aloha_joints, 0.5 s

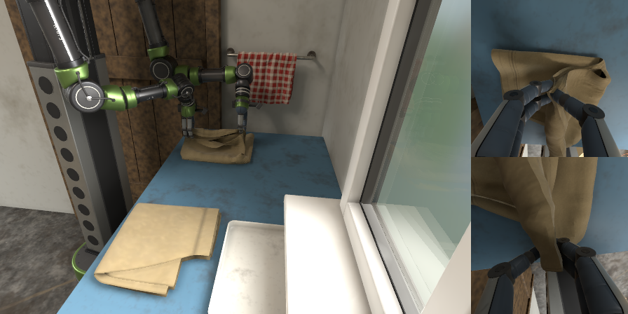R joints -58 2 90 26 -66 132, 278 165 80, 1 -7 -100, 19 -98 7, 2, tips 0 -16 143, 12 3 146, -12 3 146. L joints 14 3 91 40 -95 90, 487 251 100, 0 0 -100, 19 -98 0, 0, tips 0 8 143, 12 -3 146, -12 -2 146. Torso joints 727. Base. Camera 831 -845 597, -28 83 -48, 94 33 2
[0.245, 0.058, 1.586, 0.699, -1.657, 1.577, 0.00, 0.000, 0.008, 0.143, 0.012, -0.003, 0.146, -0.012, -0.002, 0.146, -1.013, 0.027, 1.573, 0.450, -1.156, 2.297, 0.02, 0.000, -0.016, 0.143, 0.012, 0.003, 0.146, -0.012, 0.003, 0.146, 0.727, 0.000, 0.000, 0.000]

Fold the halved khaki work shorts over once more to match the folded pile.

[0.338, 0.080, 1.452, 0.688, -1.630, 1.433, 0.00, 0.000, -0.018, 0.127, 0.012, 0.021, 0.131, -0.012, 0.022, 0.131, -1.061, 0.092, 1.420, 0.433, -1.068, 2.309, 0.00, 0.000, 0.012, 0.128, 0.012, -0.020, 0.132, -0.012, -0.020, 0.132, 0.727, 0.000, 0.000, 0.000]
